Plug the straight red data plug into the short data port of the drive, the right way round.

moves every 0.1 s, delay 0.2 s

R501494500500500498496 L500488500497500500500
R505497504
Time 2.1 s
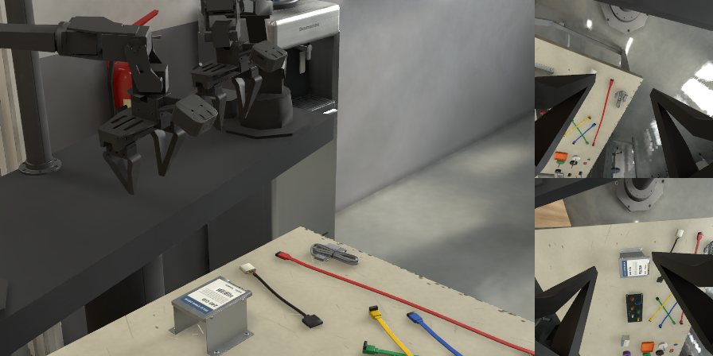C524 R458627523498600500554501584066 L487628592500600502554498584066

R511502510501501498495
R523510522
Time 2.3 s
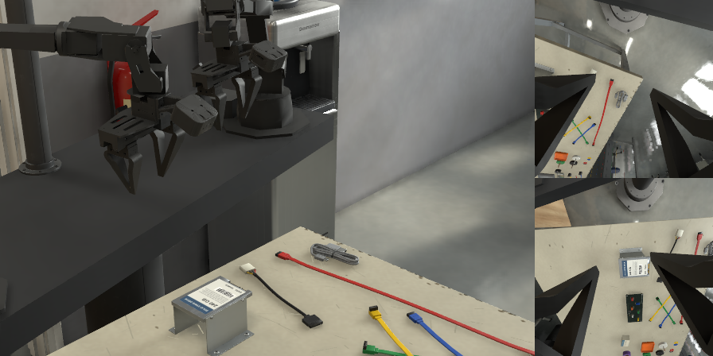C524 R458627523498600500554501584062 L487628593500600502554498584066

R535518534502502497496
R543522542503502497500
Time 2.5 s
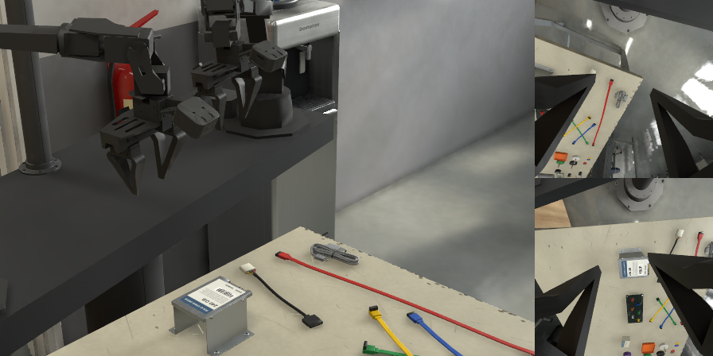C524 R460629524498600500555501584057 L487628593500600503554498584066

R545524544503502497496
R545524543503502497500
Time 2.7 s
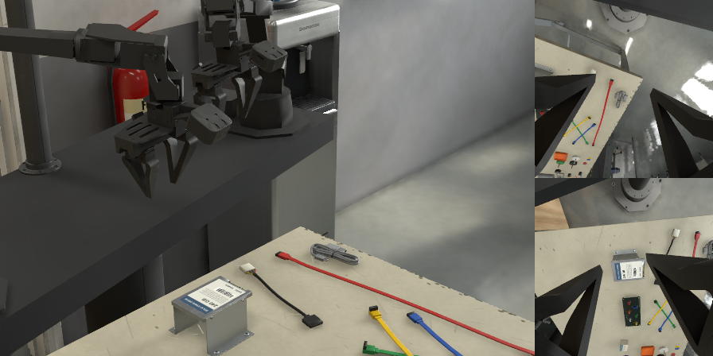C524 R468635532498600501556500583049 L487628593500600503554498584066

R544524542503502497496
R545524543503503497500
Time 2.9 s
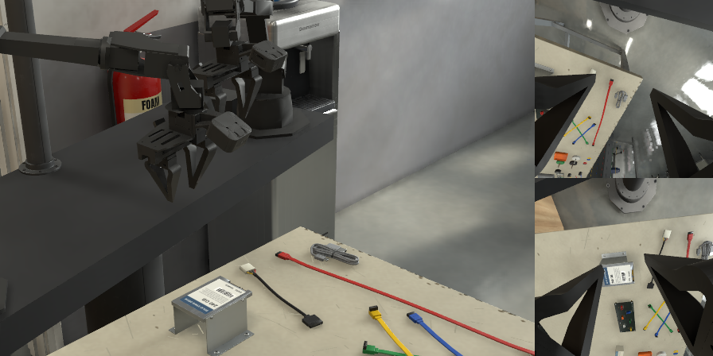C524 R473638536498600502557499582049 L487628593500600503554498584066

R547524545503503497495
R548524545504503497500
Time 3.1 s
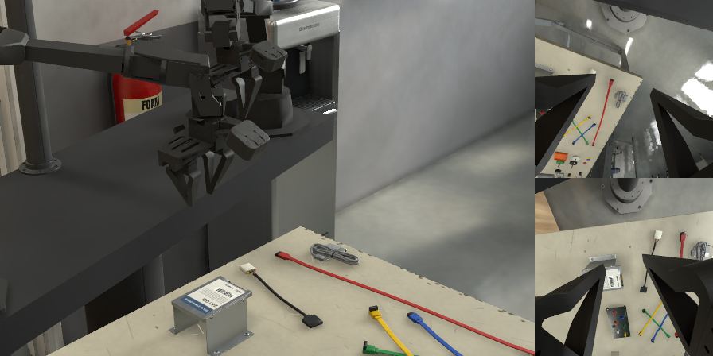C524 R479644542498600503558498581045 L487628593500600503554498584066

R549523544504502497496
R547523543504502497500
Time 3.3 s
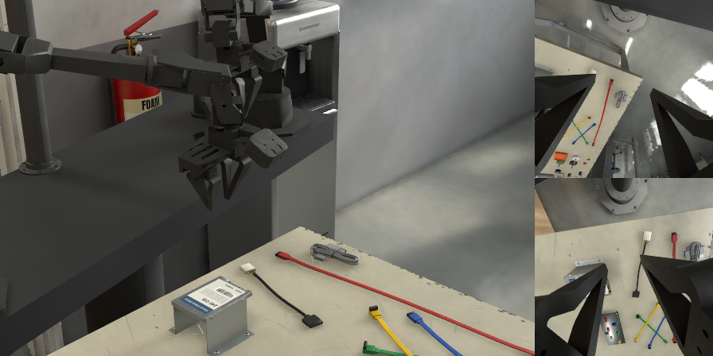C524 R486649548498600505560498580040 L487628593500600503554498584066

R546524543503503497496
R545527545503503497500
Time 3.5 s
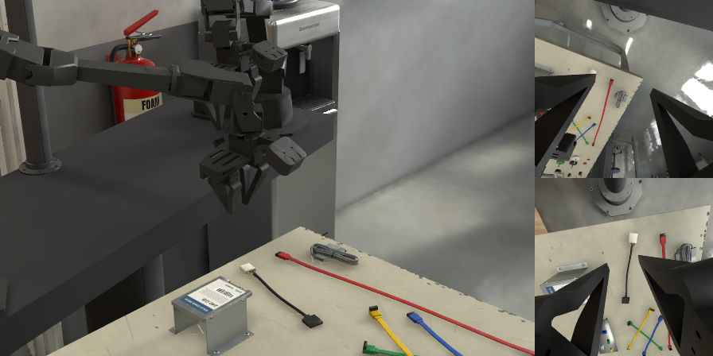C524 R493654554498600506561496579036 L487628593500600503554498584066

R545530546503502497496
R536530539503501498500
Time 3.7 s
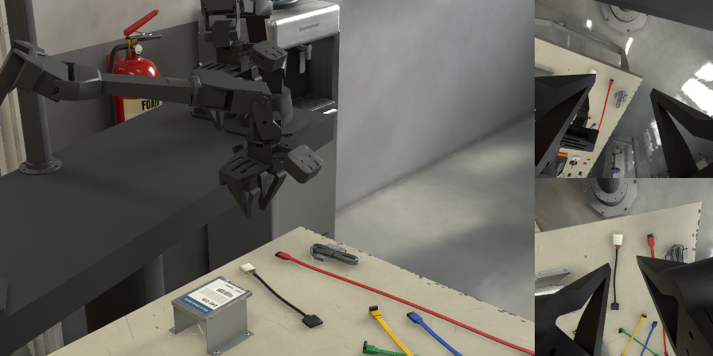C524 R500659560499600507563495578032 L487628593500600503554498584066

R524526527
R513516516
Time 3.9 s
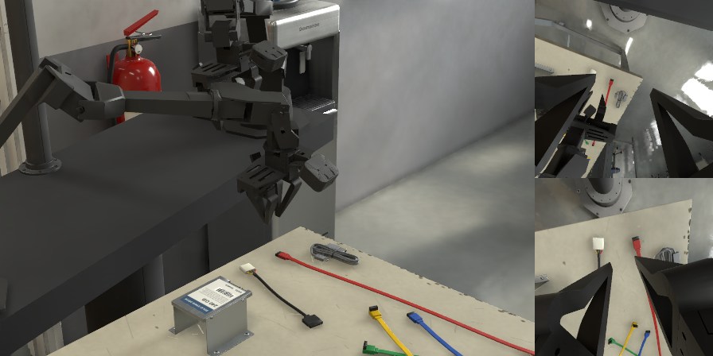C524 R506666566499600508563494577028 L487628593500600503554498584066

R508504508
hold
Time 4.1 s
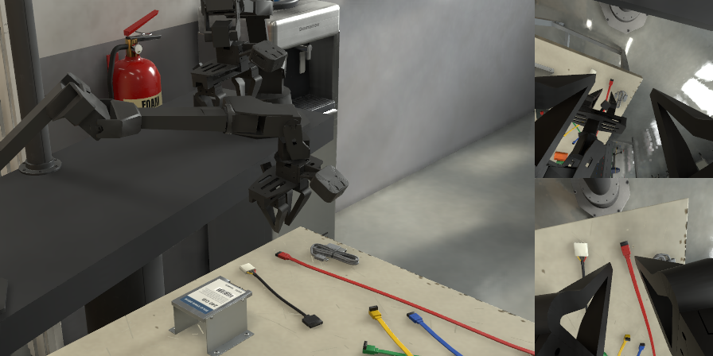C524 R508672569498600509563495577028 L487628593500600503554498584066

hold
R505490505
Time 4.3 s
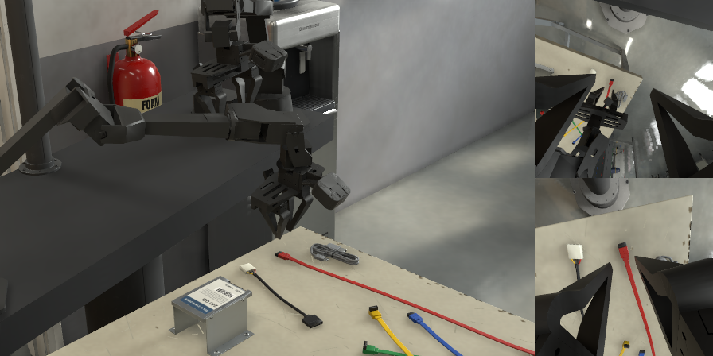C524 R509673569498600509563495577028 L487628593500600503554498584066

R505495505500500496500
R506501505499500495500
R506509505497500495500
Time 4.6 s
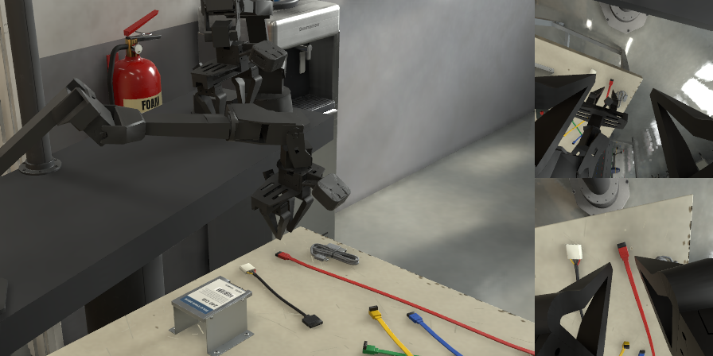C524 R509673569499600508563494577028 L487628593500600503554498584066

R504516506496500496500
R503518505
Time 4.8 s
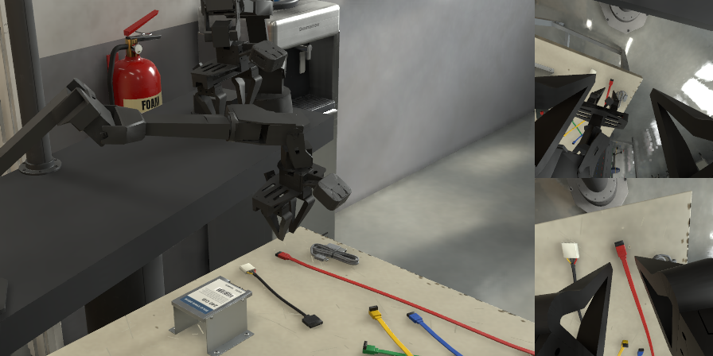C524 R510675569501600507563494577028 L487628593500600503554498584066

R502516505498500497500
R502511504
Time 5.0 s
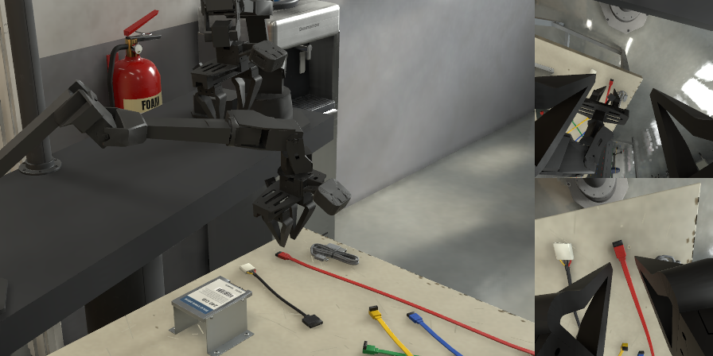C524 R510679570502600505563495577028 L487628593500600503554498584066

R502506503
hold
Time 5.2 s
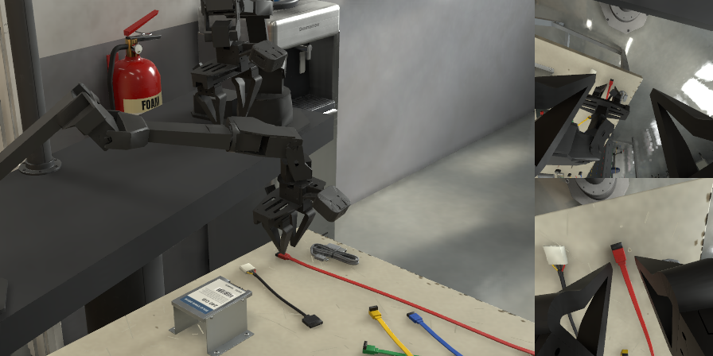C524 R510682570502600504563496577028 L487628593500600503554498584066

hold
hold
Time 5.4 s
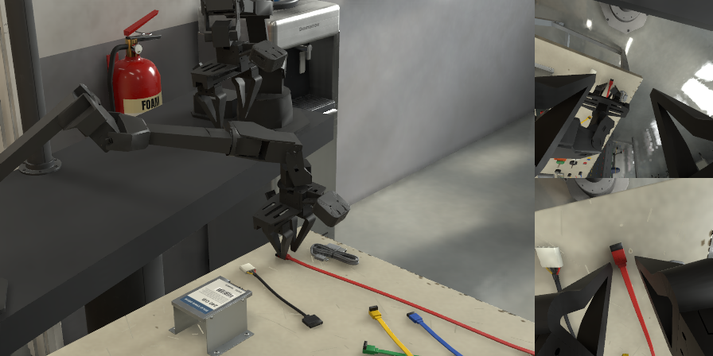C524 R510683569502600504563496577028 L487628593500600503554498584066

hold
R501487505501500497500
R501480505502500496500
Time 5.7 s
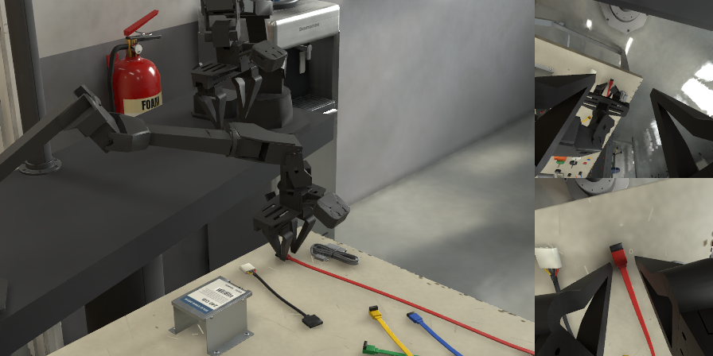C524 R510684569502600504563496577028 L487628593500600503554498584066

R501478505
R502477506502499496472
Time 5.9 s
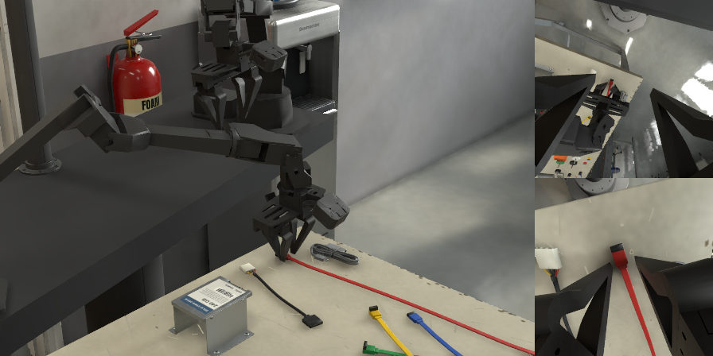C524 R510684569503600504564496577028 L487628593500600503554498584066

R503477506
hold
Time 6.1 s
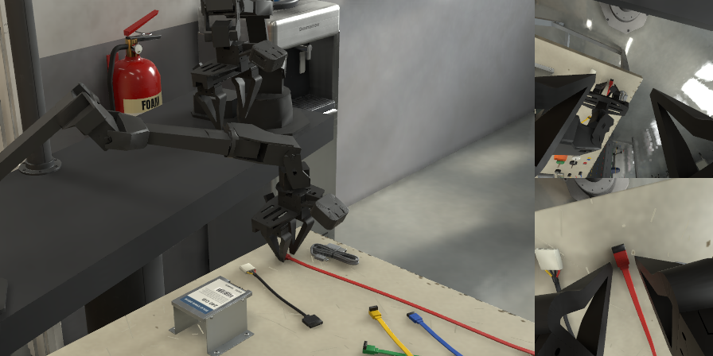C524 R510684569502600504564496577014 L487628593500600503554498584066

hold
R504476505
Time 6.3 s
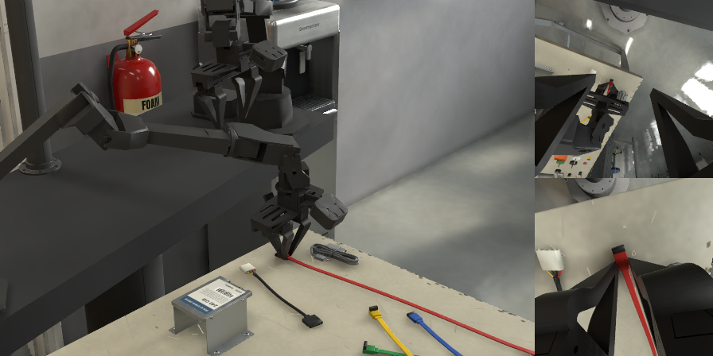C524 R509684569502600504564496577013 L487628593500600503554498584066

R504471503501496495500
R505464499501492496500
R505457493500485496500
R505453487500481497500
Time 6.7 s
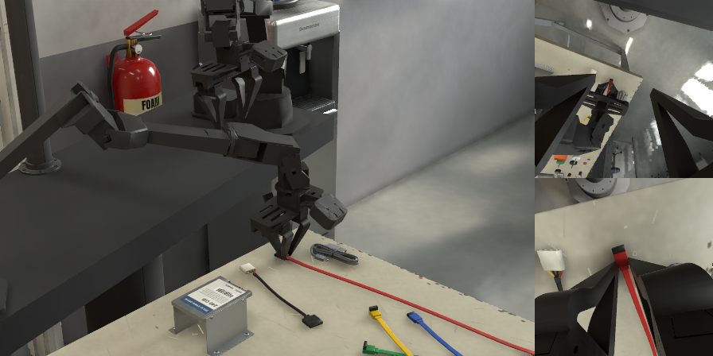C524 R509683569502600504562496578013 L487628593500600503554498584066

R507452481500478496500
R507455477500478496500
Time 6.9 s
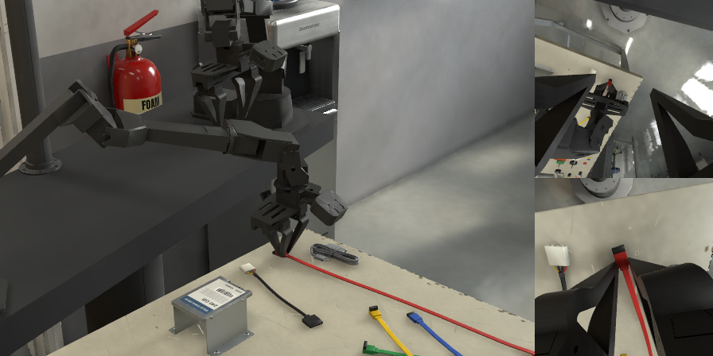C524 R508682569500600503555498584013 L487628593500600502554498584066

R507461475500477496500
R505467475500477496500
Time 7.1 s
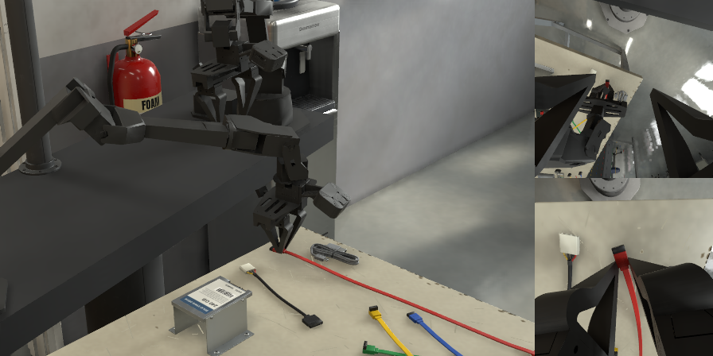C524 R508677565499600502541499591013 L487628593500600502554498584066

R503472475499477497500
R502475475499477497500
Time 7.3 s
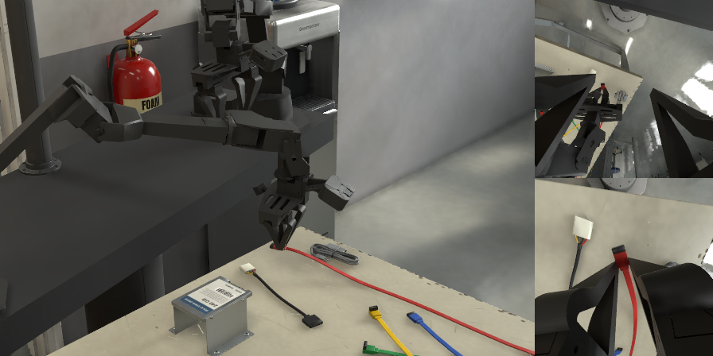C524 R508675562499600502531499595013 L487628593500600502554498584066

R503476475499477498500
R503476475499477497500
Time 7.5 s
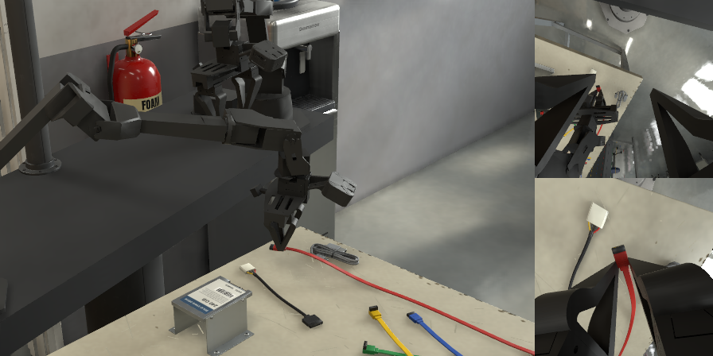C524 R507674559498600501518500598013 L487628593500600502554498584066

R503477474499478497500
R502478475498478497500
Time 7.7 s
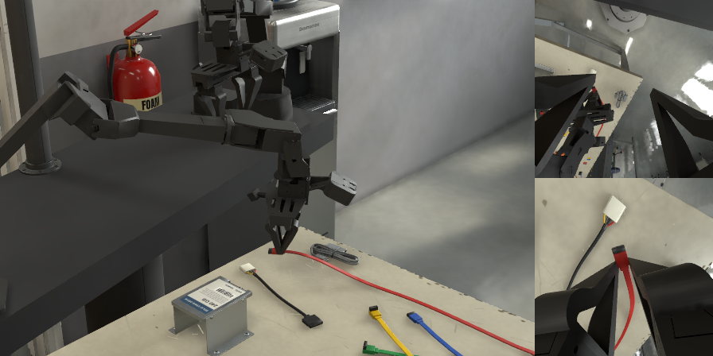C524 R507674555497600499504501600013 L487628593500600502554498584066

R501478475498477497500
R501478476498477497500
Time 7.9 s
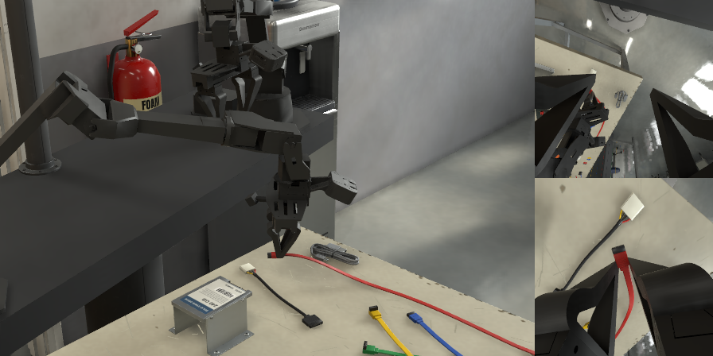C524 R506673550496600498488502599013 L487628593500600502554498584066

R501478475499477497500
R502478474499477498500
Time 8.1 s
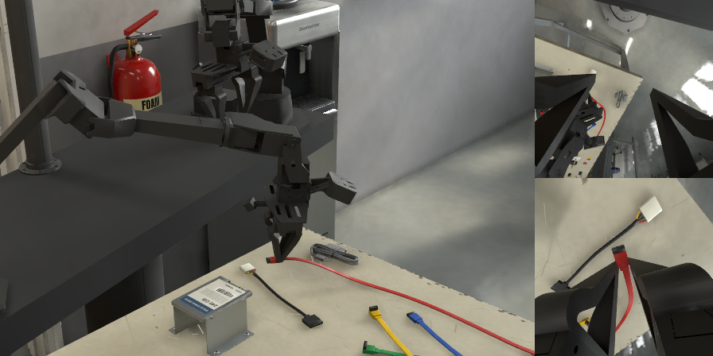C524 R506673548495600496478503598013 L487628593500600502554498584066

R502478473499477498500
R501477473498477497500
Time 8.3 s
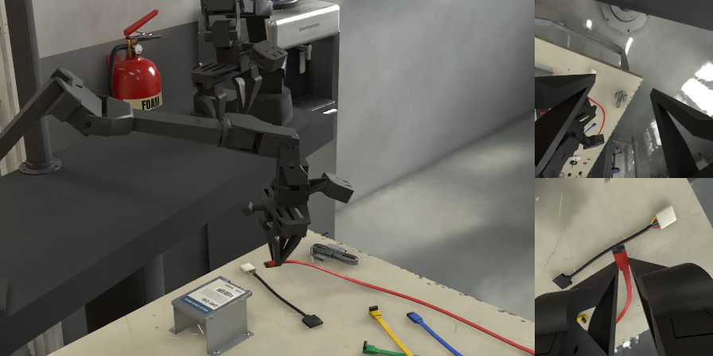C524 R505673544495600495465503594013 L487628593500600502554498584066

R500477472498477497500
R500476472498477496500
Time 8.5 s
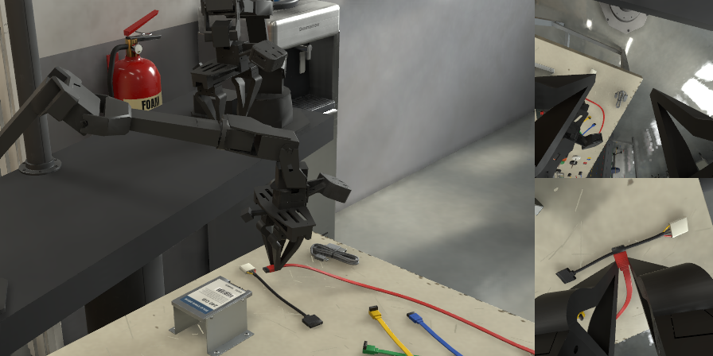C524 R505673540494600493453503588013 L487628593500600502554498584066

R499476472499479496500
R498475473499483496500
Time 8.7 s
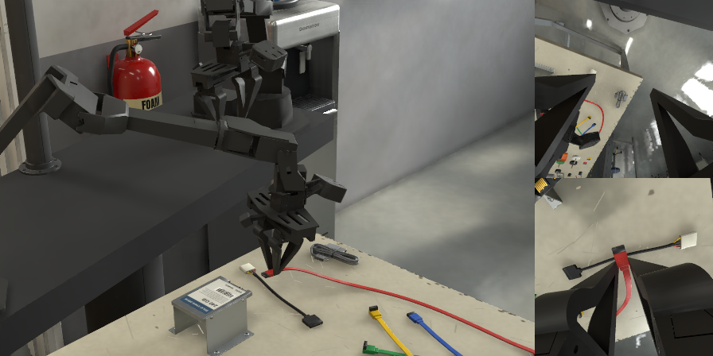C524 R504672537495599491441504581013 L487628593500600502554498584066

R496474476500489495500
R494474480
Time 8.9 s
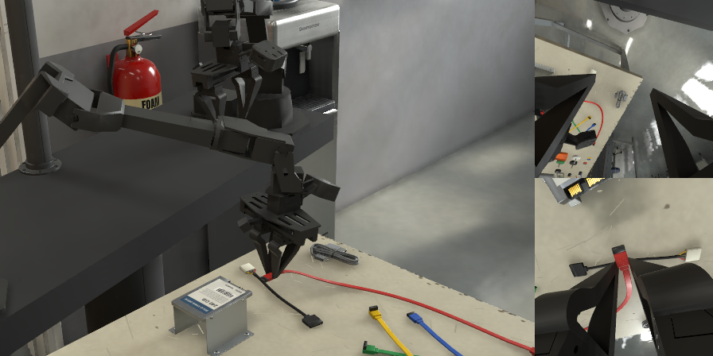C524 R503671532496599490432504573013 L487628593500600502554498584066

R496476486
hold
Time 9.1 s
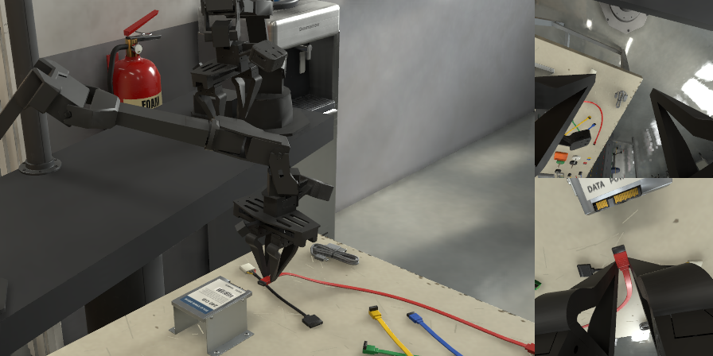C524 R501670529496599490427504569013 L487628593500600502554498584066

hold
hold
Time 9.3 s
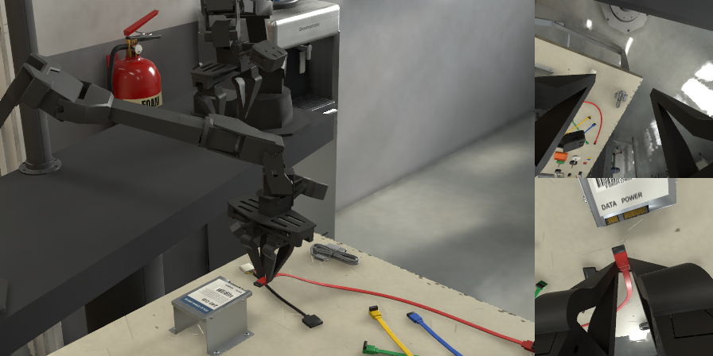C524 R500669527497599490427505568013 L487628593500600502554498584066

hold
hold
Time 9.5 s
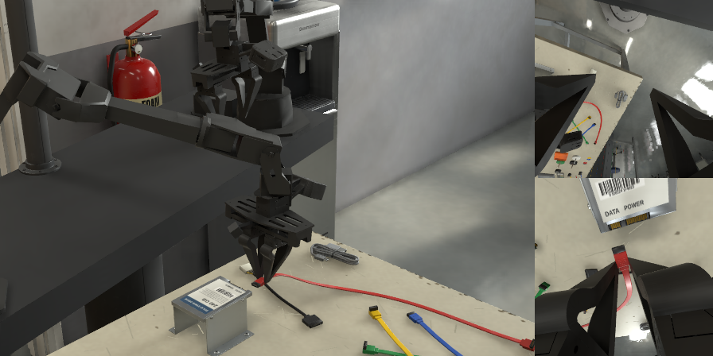C524 R500669527497599490427505568013 L487628593500600502554498584066

hold
hold
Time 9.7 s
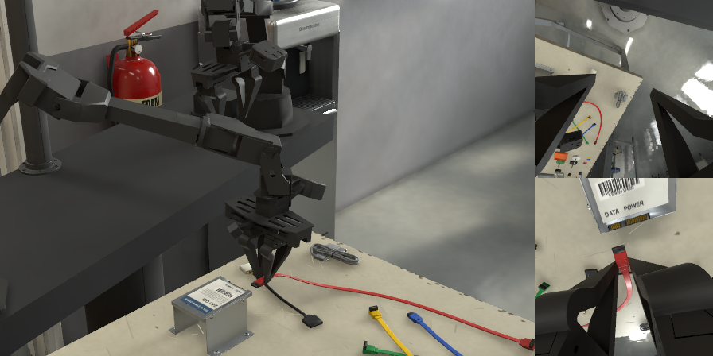C524 R500669527497599490427505568013 L487628593500600502554498584066

hold
hold
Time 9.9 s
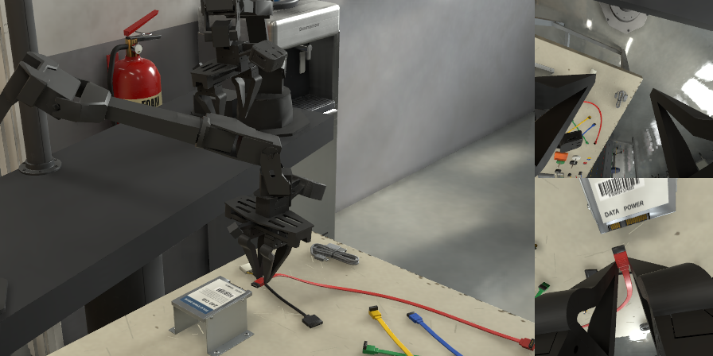C524 R500669527497599490427505568013 L487628593500600502554498584066

hold
hold
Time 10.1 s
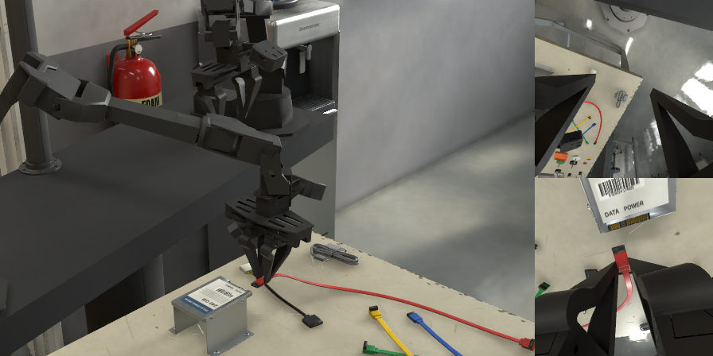C524 R500669527497599490427505568013 L487628593500600502554498584066

hold
hold
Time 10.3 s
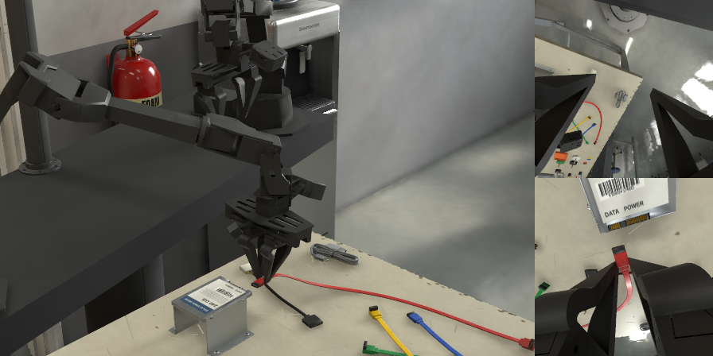C524 R500669527497599490427505568013 L487628593500600502554498584066

hold
hold
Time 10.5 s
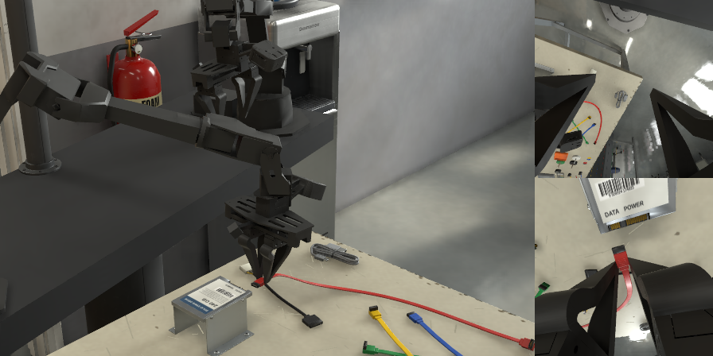C524 R500669527497599490427505568013 L487628593500600502554498584066

hold
hold
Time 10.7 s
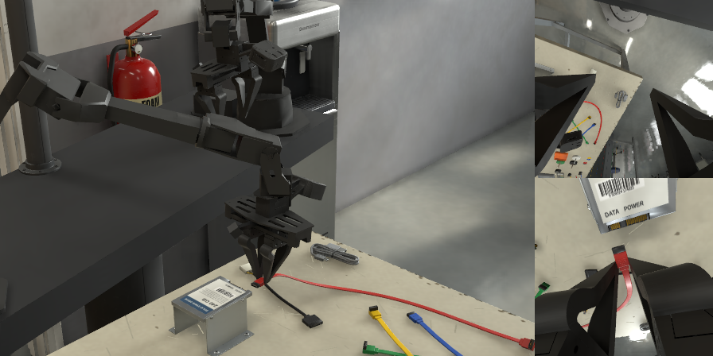C524 R500669527497599490427505568013 L487628593500600502554498584066

R503486498502500497500
R503489498504500499500
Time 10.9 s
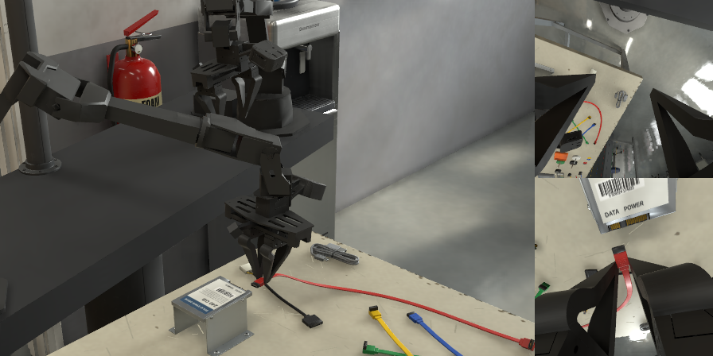C524 R500669527497599490427505568013 L487628593500600502554498584066

R501490497505500501500
R500490496505501502500
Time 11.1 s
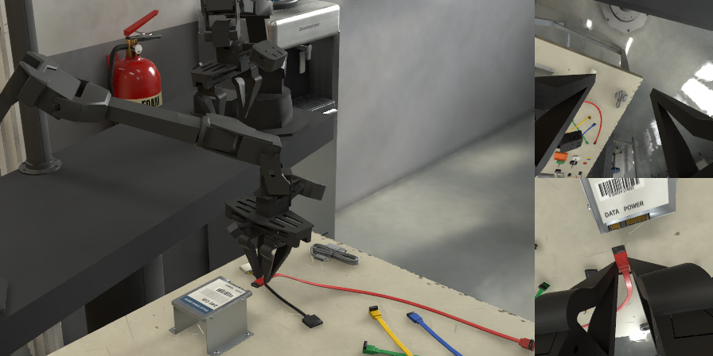C524 R500669527497599490427504568013 L487628593500600502554498584066

R499487495
R497485494
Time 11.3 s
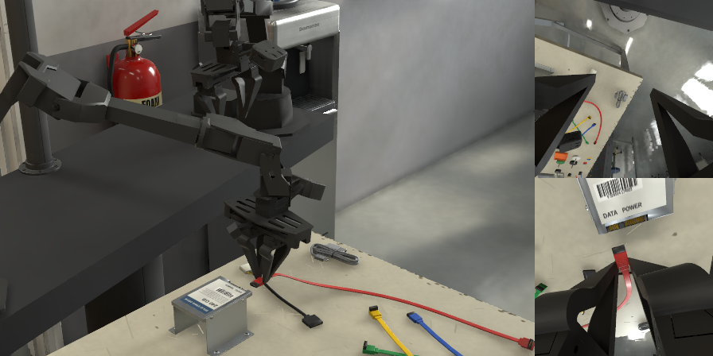C524 R499669527495600493427501568013 L487628593500600502554498584066

R499485495501500497500
hold
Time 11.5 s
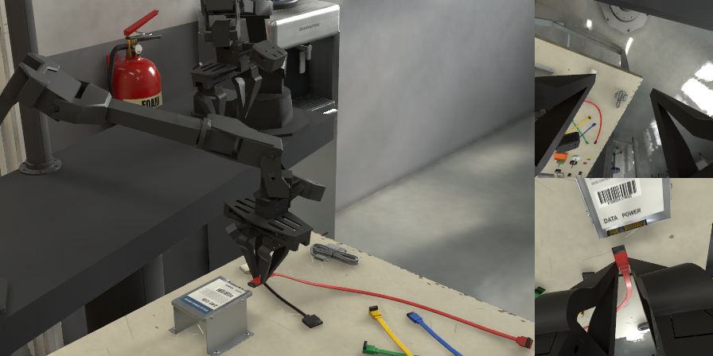C524 R498669526492600495427498568013 L487628593500600502554498584066

R502482497
hold
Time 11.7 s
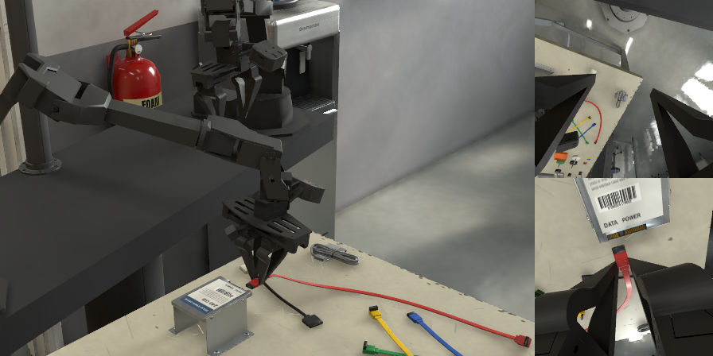C524 R497670526491599495427497568013 L487628593500600502554498584066

hold
R503483497
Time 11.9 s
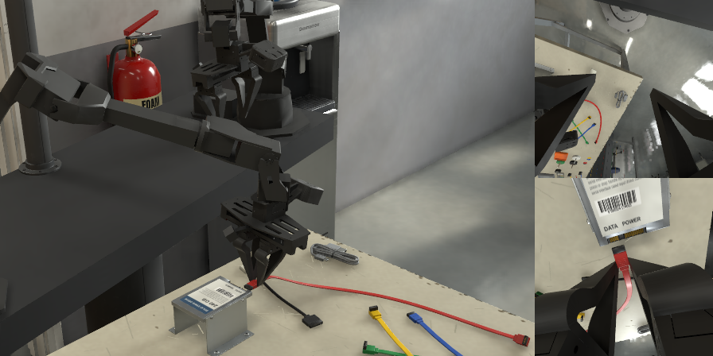C524 R497669525492600495427497568013 L487628593500600502554498584066

R503483496
R502483495
